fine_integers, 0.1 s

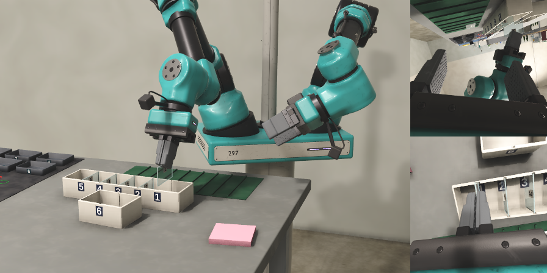R 767 -441 94, 42 -27 -87, -53 -85 1, 1. L 721 -194 132, -20 -84 -51, 82 -43 38, 84. Camera 1993 -559 445, -96 16 -24, 17 99 0
76720,-44059,9405,27891,-7929,7378,61,72145,-19387,13238,20019,9343,-7834,8394

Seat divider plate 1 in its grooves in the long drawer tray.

76625,-44027,9004,27897,-7925,7394,0,72142,-19382,13242,20019,9342,-7835,8394
